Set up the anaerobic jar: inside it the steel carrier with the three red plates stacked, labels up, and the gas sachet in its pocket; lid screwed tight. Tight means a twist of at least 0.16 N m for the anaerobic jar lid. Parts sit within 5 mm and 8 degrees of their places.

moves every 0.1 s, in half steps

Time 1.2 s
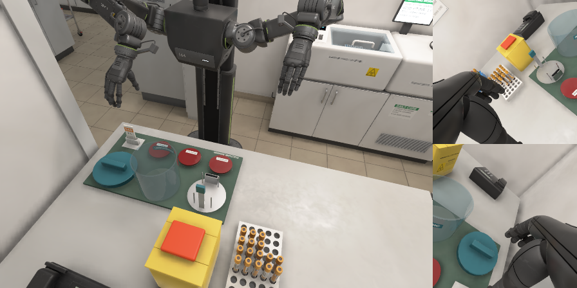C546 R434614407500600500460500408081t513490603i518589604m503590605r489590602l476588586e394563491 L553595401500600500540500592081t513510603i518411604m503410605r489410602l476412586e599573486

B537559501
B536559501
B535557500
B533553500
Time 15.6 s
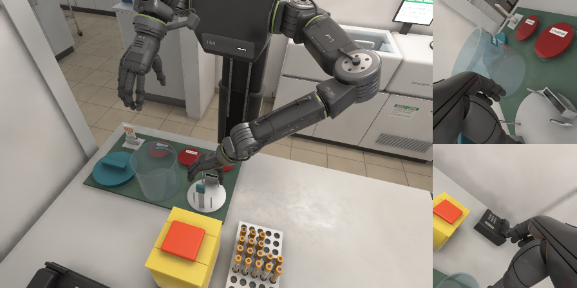C546 R466577361500600500460500408081t513490603i518589604m503590605r489590602l476588586e427526442 L496653360494598480596500472077t512506604i517416605m504416605r489416602l476416588e582573376

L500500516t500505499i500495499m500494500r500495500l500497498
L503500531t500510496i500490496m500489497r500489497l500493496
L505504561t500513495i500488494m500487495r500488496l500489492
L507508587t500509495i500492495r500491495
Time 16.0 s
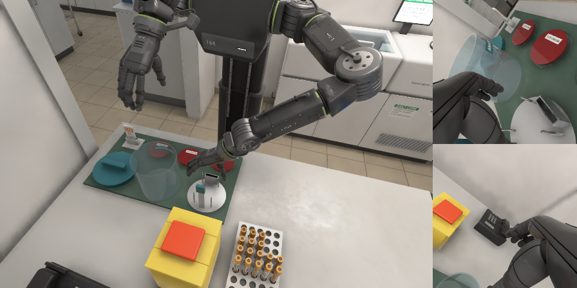C546 R466577361500600500460500408081t513490603i518589604m503590605r489590602l476588586e427526442 L496654366494598480596500473081t513517600i517407603m504404602r489404599l477407582e583572376

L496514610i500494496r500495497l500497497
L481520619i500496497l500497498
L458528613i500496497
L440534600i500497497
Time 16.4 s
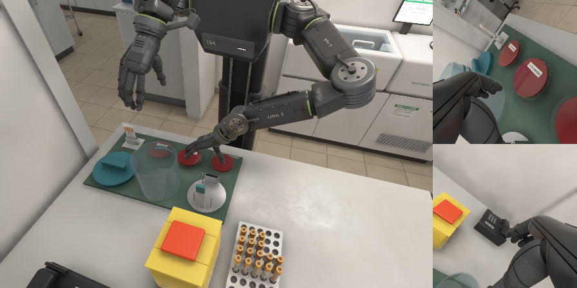C546 R466577361500600500460500408081t513490603i518589604m503590605r489590602l476588586e427526442 L492658385495598480596500472081t513519598i517405602m504402601r489401597l477405581e582578377

L427538588i501497497
L425536573i501497497
L439530554499502502500i500497497
L458520536i500497497
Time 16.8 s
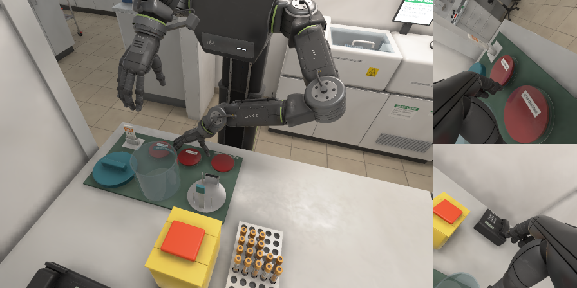C546 R465577361500600500460500408081t513490603i518589604m503590605r489590602l476588586e427526442 L480664397494598480596500472081t513519598i517405602m504402601r489401597l477405580e571591378

L479510519i500497497
Li500497497
Li500497497
Li500497497
Li501497497
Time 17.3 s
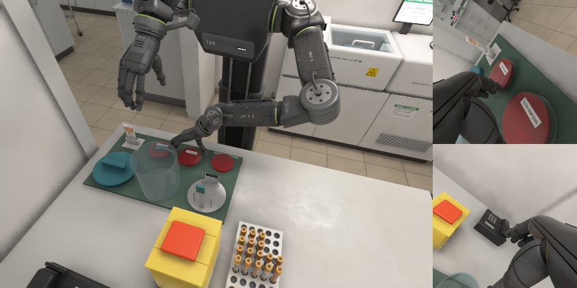C546 R465577361500600500460500408081t513490603i518589604m503590605r489590602l476588586e427526442 L478665398494598480596500472081t513519598i518405602m504402601r489401597l477405580e568593379

Li501497497
Li500497497
Li500497497
Li500497497
Li500497497
Li500497497
Li500497497
Li500497497
Li501497497
L502504501i501497497
L502510501i500497497
L502520504i500497497
L500528503i500497497
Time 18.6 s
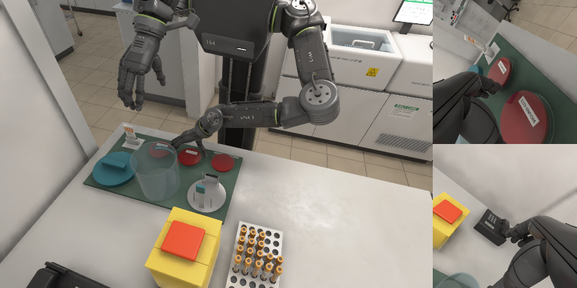C546 R465577361500600500460500408081t513490603i518589604m503590605r489590602l476588586e427526442 L478666398494598480596500472081t513519598i517405602m504402601r489401597l477405580e568594379

L500530503i500497497
L502526501i500497497
L500518503i500497497
Li500497497
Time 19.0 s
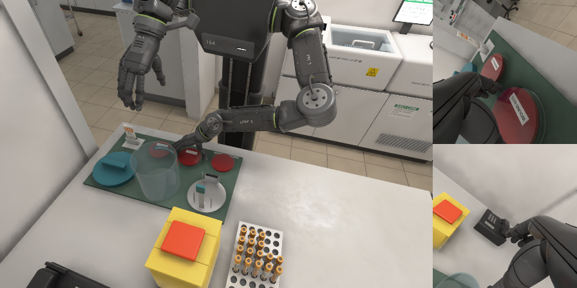C546 R465577361500600500460500408081t513490603i518589604m503590605r489590602l476588586e427526442 L478671398494598480596500472081t513519598i517405602m504402601r489401597l477405580e568597380

Li501497497
Li501497497
Lt500495503i500510504m500506504r500505503l500510507
Lt500490506m500512505r500510505
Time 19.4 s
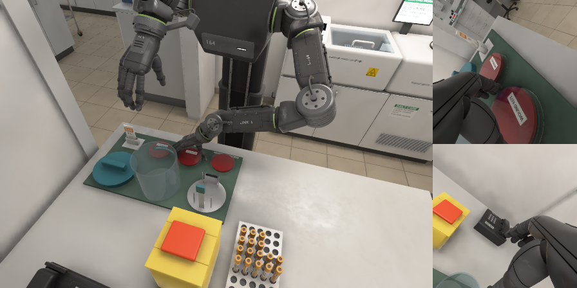C546 R465577361500600500460500408081t513490603i518589604m503590605r489590602l476588586e427526442 L478672398494598480596500472081t512517600i517410604m504405603r489404599l477410584e568598380

Lt500490505m500513503r500511505
Lt500495502i500499499m500505501r500509503l500503502
Li500499500r500503501l500502501
Lt500492502i500504501m500501500r500506500l500503502
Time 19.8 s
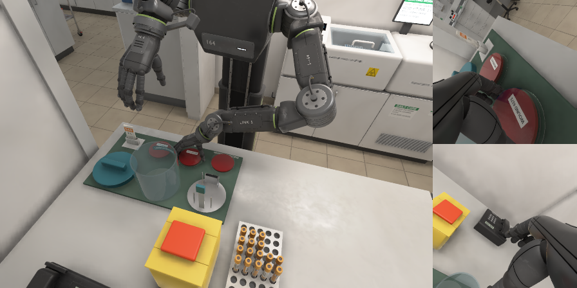C546 R466577361500600500460500408081t513490603i518589604m503590605r489590602l476588586e427526442 L478672398494598480596500472081t512512603i517412605m504413605r489414602l477416588e568598380

Lt500485504i500508502m500504501
Lt501481504i500511503m500506501
Lt501484504i500509503m500505501
Lt501483503i500510502m500506500
Lt501482503i499511502
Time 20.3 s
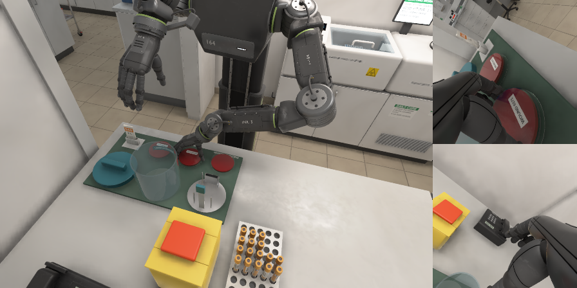C546 R465577361500600500460500408081t513490603i518589604m503590605r489590602l476588586e427526442 L478671398494598480596500472081t512510603i518414605m504415605r489419602l477419589e568598380

hold
Lt501481504
hold
L502496501t501482504i500508502m500503501
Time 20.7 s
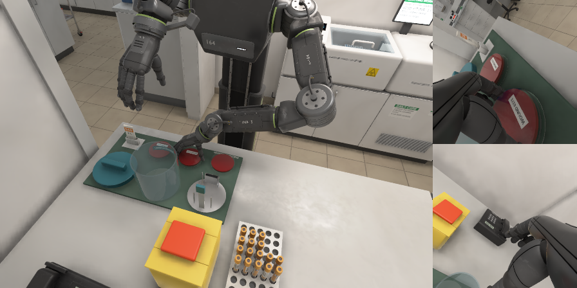C546 R465577361500600500460500408081t513490603i518589604m503590605r489590602l476588586e427526442 L478671399494598480596501472081t512511603i517415605m504415605r489419602l477419589e568598380

L502486501t501481504i500510502
L502476501
L502468501
L500472503
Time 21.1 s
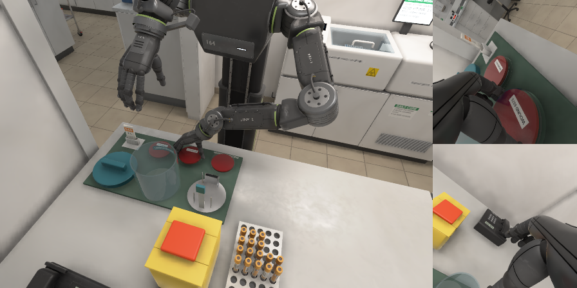C546 R465577361500600500460500408081t513490603i518589604m503590605r489590602l476588586e427526442 L478668398494598480596500472081t512510603i518415605m504415606r489419602l477419589e568596379

L500482503
hold
hold
hold
L503484500
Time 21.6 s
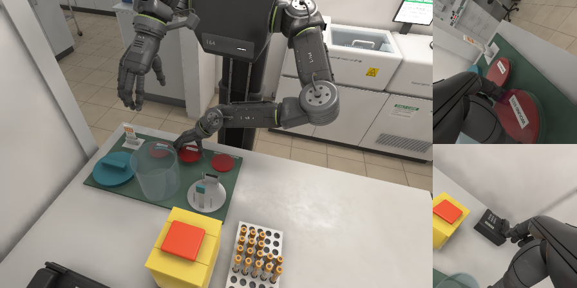C546 R465577361500600500460500408081t513490603i518589604m503590605r489590602l476588586e427526442 L478666398494598480596500472081t512510603i518415605m504415606r489419602l477419589e569595379

L507468495503500500500
L523448478e523446485
L542438457e544428484
L558438431e560412486
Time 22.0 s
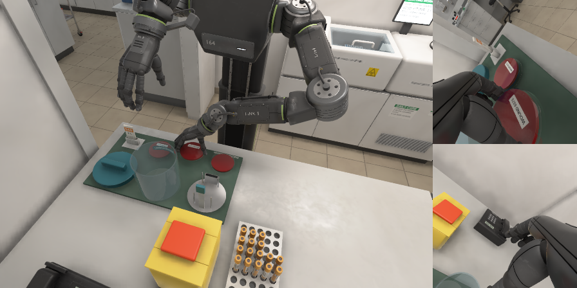C546 R465577361500600500460500408081t513490603i518589604m503590605r489590602l476588586e427526442 L482659395494598481596501472081t512510603i518415605m504415606r489419602l477419589e573587377

L565446413e560408492
L559462398
L545478390
L528492386500498500500
